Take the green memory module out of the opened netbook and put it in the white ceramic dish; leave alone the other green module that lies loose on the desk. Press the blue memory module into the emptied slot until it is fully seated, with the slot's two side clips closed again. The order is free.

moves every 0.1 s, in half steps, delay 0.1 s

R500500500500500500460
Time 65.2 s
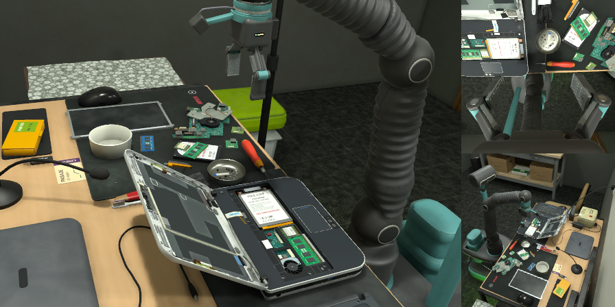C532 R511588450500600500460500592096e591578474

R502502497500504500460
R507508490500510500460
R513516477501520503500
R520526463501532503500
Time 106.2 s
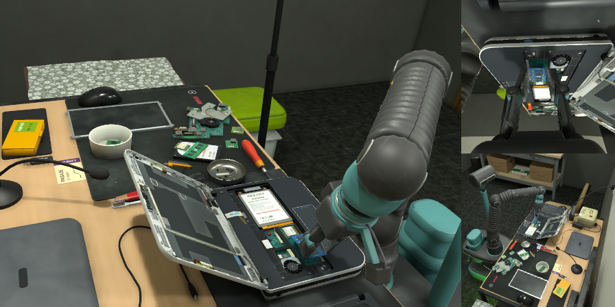C532 R544628392484591538408500461029e593580457

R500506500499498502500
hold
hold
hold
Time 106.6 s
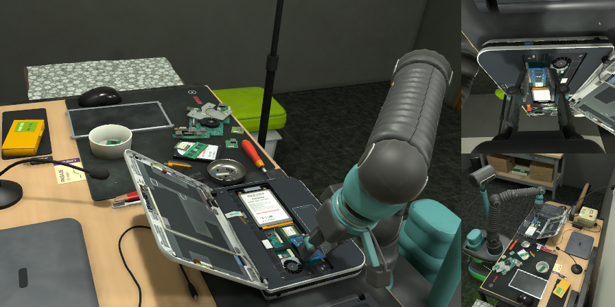C532 R544630392483591538408499460029e594580457

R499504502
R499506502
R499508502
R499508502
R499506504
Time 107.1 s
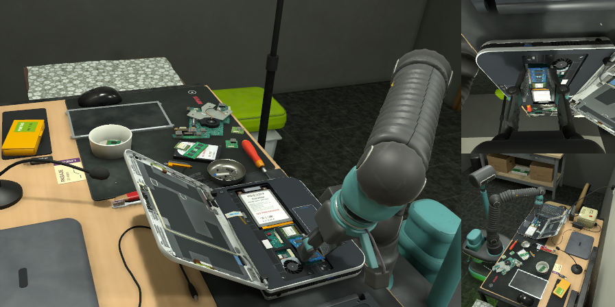C532 R543630392483591538408499461029e594580458

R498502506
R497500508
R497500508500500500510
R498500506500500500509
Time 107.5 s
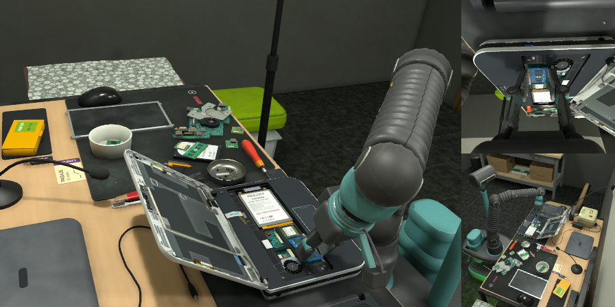C532 R543631393483591538408499461029e594580458

hold
hold
hold
hold
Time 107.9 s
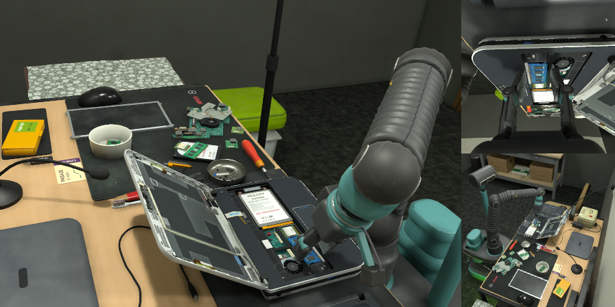C532 R543632394483591538408499461038e594580459

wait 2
R500490500
R500480500498500499462
R499474502492500497500
R497474505484500492500
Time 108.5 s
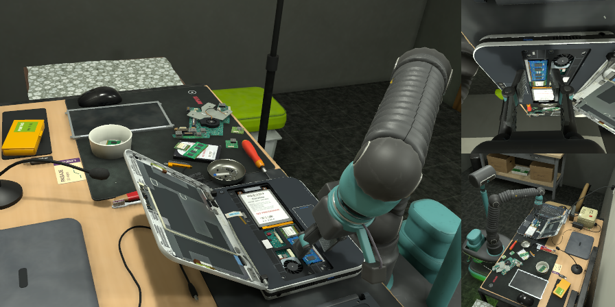C532 R543629394483591538408499461038e594580459

R493486510467502485500
R490500512453504481500
R492508512456504483500
R494510508468502486500
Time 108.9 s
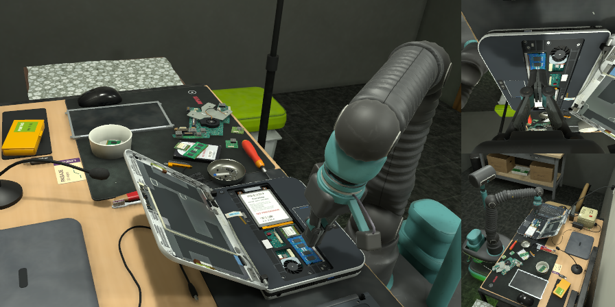C532 R542627395493598517408500462000e597578467

R498508503481500492500
hold
hold
hold
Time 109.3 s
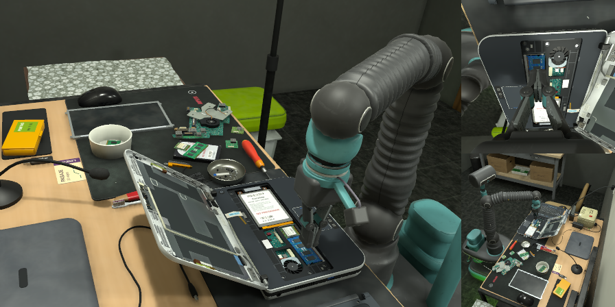C532 R541628396499600501407500463000e599578473

R501508496
R503516492
R504522491
R504524491
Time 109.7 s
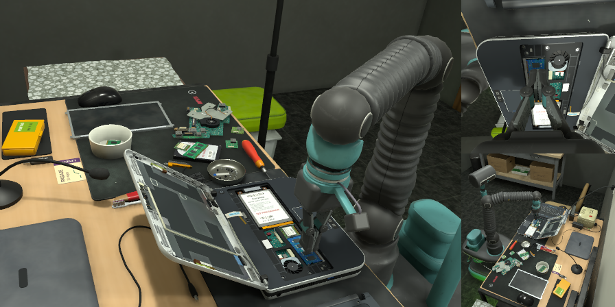C532 R541630395499600501407500463000e599578472

R502520494
R501512498
R501506503
R501508503
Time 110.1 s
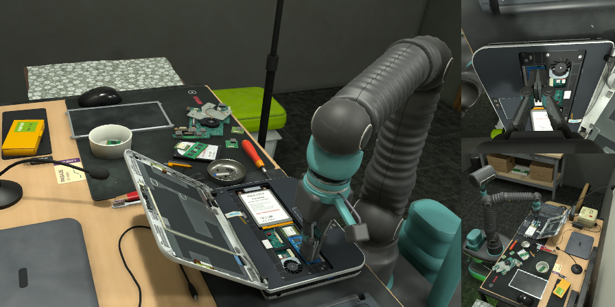C532 R542634394499600501407499463000e599578472

R498512503
R499516502
R499514502
R499518502
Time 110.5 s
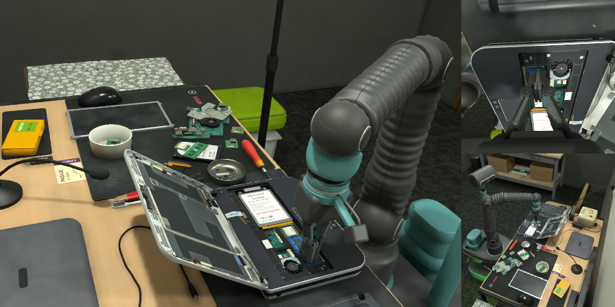C532 R542634394499600501407499463000e599578472

R499522502
R499526502
hold
R499526502504500498500
hold
